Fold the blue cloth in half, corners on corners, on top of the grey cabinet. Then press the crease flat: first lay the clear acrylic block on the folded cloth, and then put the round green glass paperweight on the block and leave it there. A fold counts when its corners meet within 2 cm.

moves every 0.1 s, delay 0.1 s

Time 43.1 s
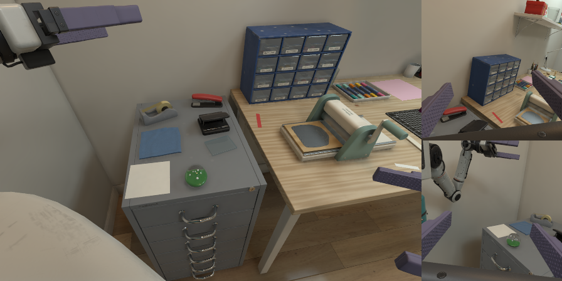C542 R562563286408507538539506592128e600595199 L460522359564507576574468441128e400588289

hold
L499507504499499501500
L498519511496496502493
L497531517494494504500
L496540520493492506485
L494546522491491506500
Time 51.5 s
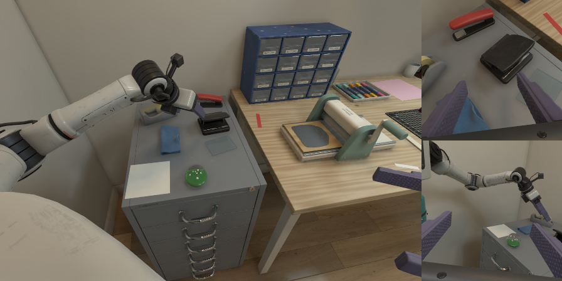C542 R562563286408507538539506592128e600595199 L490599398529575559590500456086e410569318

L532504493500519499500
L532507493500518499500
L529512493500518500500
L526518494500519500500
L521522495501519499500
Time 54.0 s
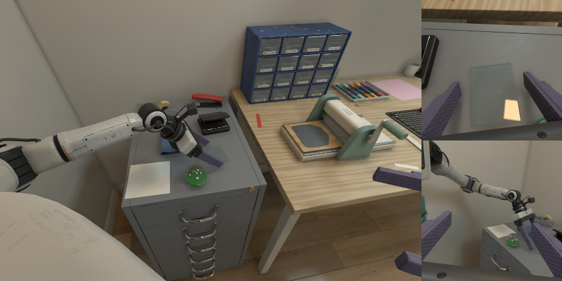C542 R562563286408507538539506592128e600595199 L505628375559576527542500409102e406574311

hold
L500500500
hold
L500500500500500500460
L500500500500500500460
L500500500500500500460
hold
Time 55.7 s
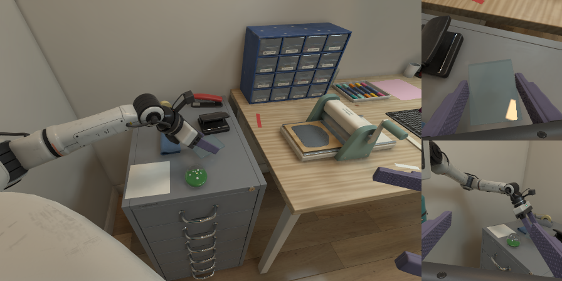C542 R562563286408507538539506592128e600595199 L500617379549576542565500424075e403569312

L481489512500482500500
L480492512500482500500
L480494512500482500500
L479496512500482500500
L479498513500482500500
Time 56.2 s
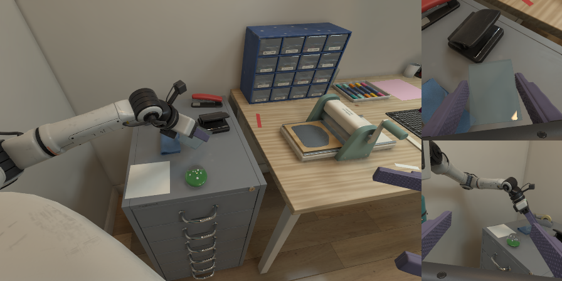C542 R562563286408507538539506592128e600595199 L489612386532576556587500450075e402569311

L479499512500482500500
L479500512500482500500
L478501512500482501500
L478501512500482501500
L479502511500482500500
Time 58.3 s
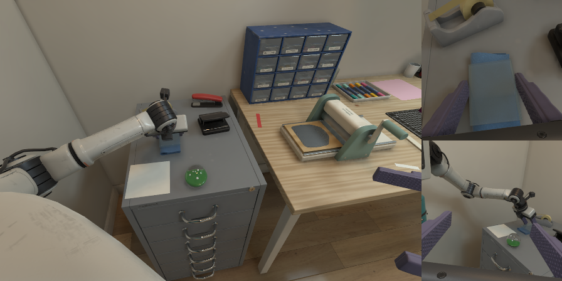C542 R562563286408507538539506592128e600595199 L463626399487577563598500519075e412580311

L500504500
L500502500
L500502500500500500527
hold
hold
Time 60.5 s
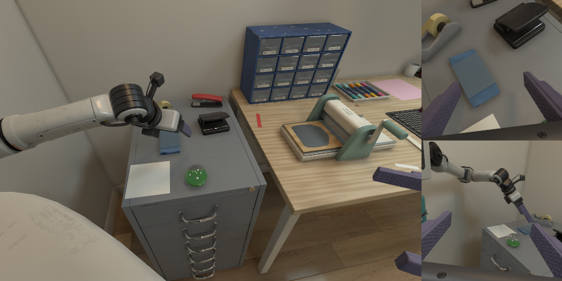C542 R562563286408507538539506592128e600595199 L474604375518578560595501470102e391554307

L513504470499515500500e488468494
L512504474498512500500e493501491
L510504478499511500500e495518488
L510507475499513500500e493521484
L512511470499515500500
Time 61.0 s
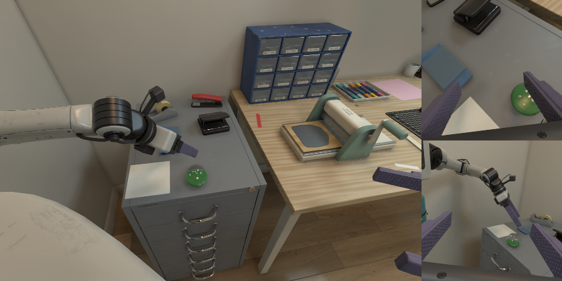C542 R562563286408507538539506592128e600595199 L481606359533578553584501446102e386552301

L512517469499517500500
L511521472499517500500
L508524479499513500500
L505524488500507500500e499502497
L502517495500503500500
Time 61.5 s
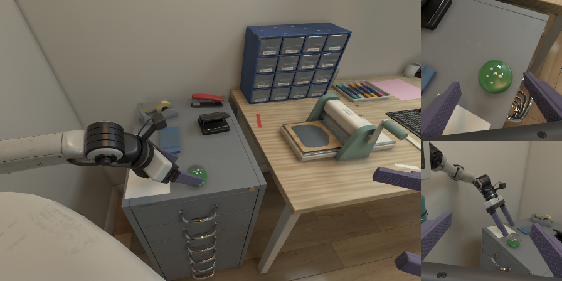C542 R562563286408507538539506592128e600595199 L486617345546579541566500425102e384558295

L500506498
hold
L500500500
hold
hold
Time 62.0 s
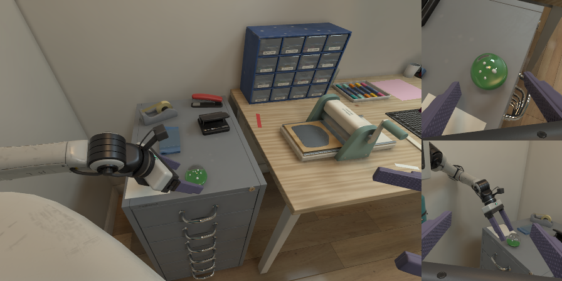C542 R562563286408507538539506592128e600595199 L486620344546579540565500424102e384558295

L503505504
L508511510
L511514513
L512514513
L511512511
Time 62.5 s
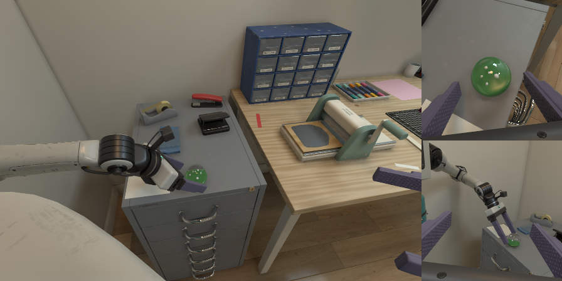C542 R562563286408507538539506592128e600595199 L490625348546579540565500424102e389563299

L510509508
L506506505
hold
L500500500
hold
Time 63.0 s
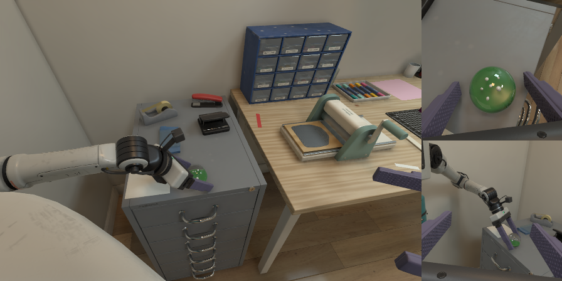C542 R562563286408507538539506592128e600595199 L494628352546579540565500424102e392569300

L500500500500500500460
L500500500500500500460
L500500500500500500460
L500500500500500500460
L500500500500500500460
L500500500500500500490
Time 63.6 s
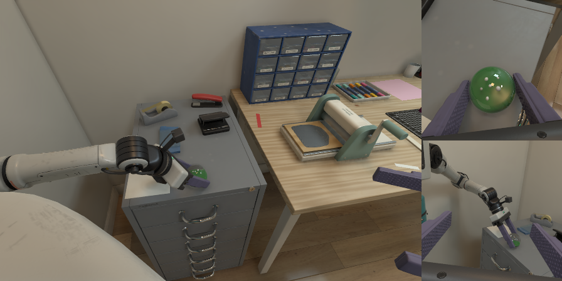C542 R562563286408507538539506592128e600595199 L494629352546579540565500424069e392569300

L500499500500500500490
L499491501500498500490
L497479504500496500500
L493470513500492500500e499487508
L487467523500487500500e499486509
L482472532500484500500
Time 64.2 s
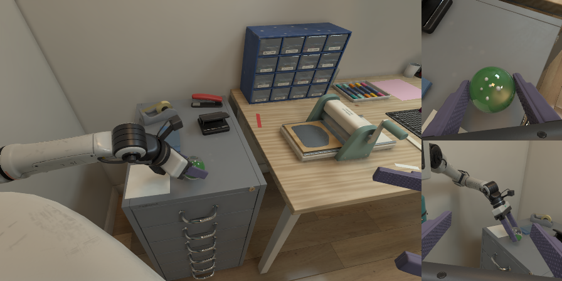C542 R562563286408507538539506592128e600595199 L490618357541580545574500433069e391564302

L478480538501483500500
L475488541501483500500
L474493542501483500500
L474497542501483500500
L474499541501483500500
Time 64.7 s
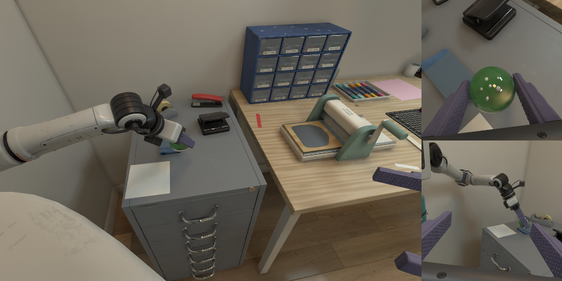C542 R562563286408507538539506592128e600595199 L477612380524580556592500461069e395566306

L475501540501484500500
L476504539501484500500
L480509532500486500500
L485513522500489500500
L491510512501493500500
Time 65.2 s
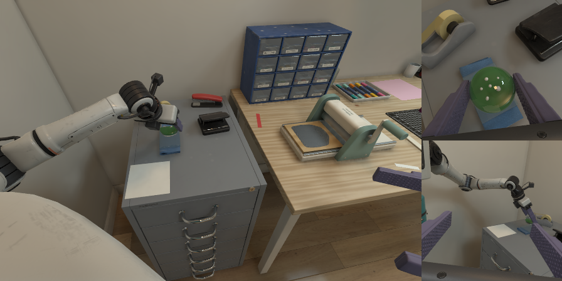C542 R562563286408507538539506592128e600595199 L465616398508580560599500487069e403573310

L497504504
hold
hold
L500505499
L500511499
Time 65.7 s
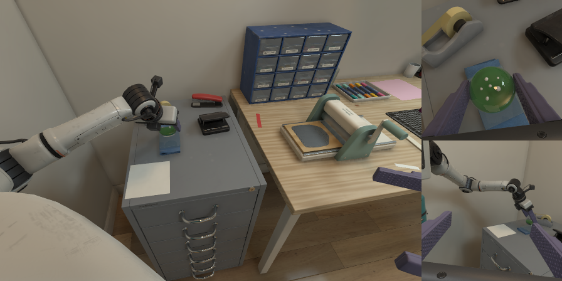C542 R562563286408507538539506592128e600595199 L464619400506579560599500490069e404574309

L500512499
L501509500
L501506500
L500504500
L499502499
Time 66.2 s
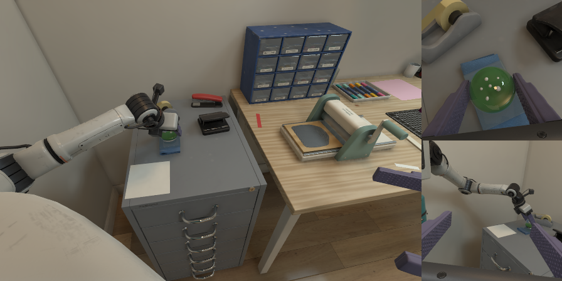C542 R562563286408507538539506592128e600595199 L464624400507579560599500489069e404576308

L500502499500500500536
hold
hold
hold
hold
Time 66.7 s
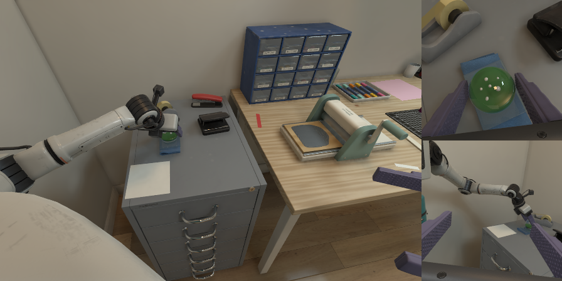C542 R562563286408507538539506592128e600595199 L464624400507579561599500489096e404576308

hold
hold
hold
L499489496500500500503
L499478491500500500508
L498470486
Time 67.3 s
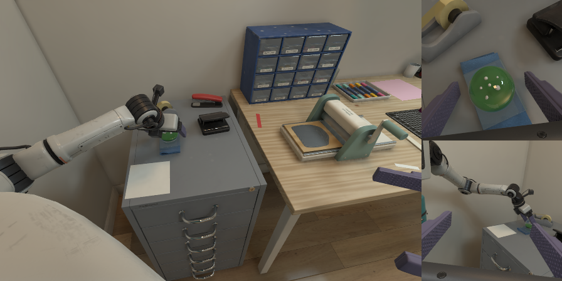C542 R562563286408507538539506592128e600595199 L464621398507579561599500490105e402574308

L498465482500499500514
L498462478
L498462474499500500506
L497463473
L497466474500500501503
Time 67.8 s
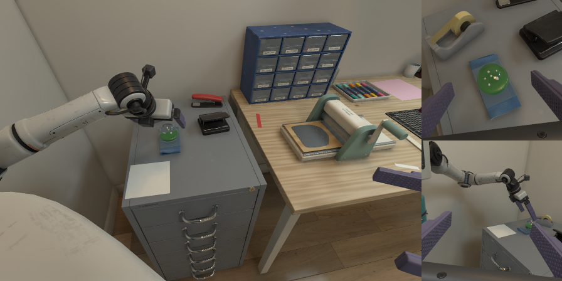C542 R562563286408507538539506592128e600595199 L463601387507579561599500490125e395562307

L498471477
L498478482499500500500
L498488490
hold
hold
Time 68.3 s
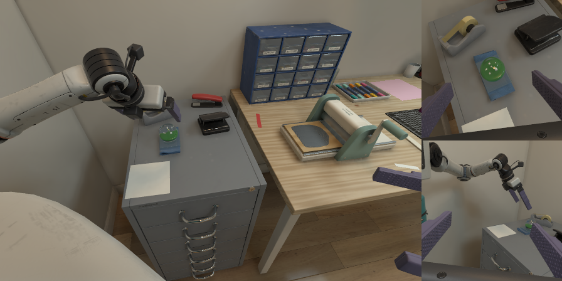C542 R562563286408507538539506592128e600595199 L462590377506579561599500490128e392557307

hold
hold
hold
hold
hold
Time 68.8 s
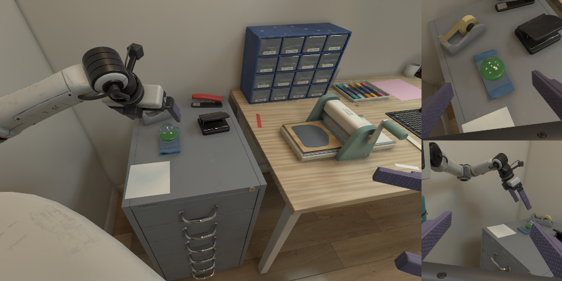C542 R562563286408507538539506592128e600595199 L462590377506579560599500490128e392557307

hold
hold
hold
hold
hold
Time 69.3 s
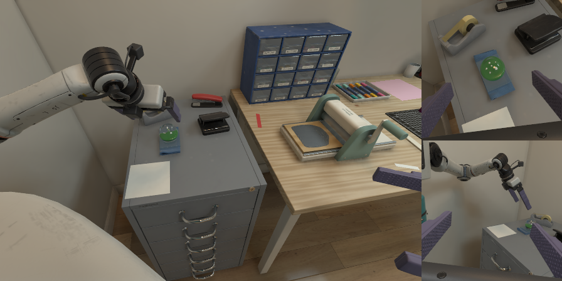C542 R562563286408507538539506592128e600595199 L462590377506579560599500490128e392557307

done
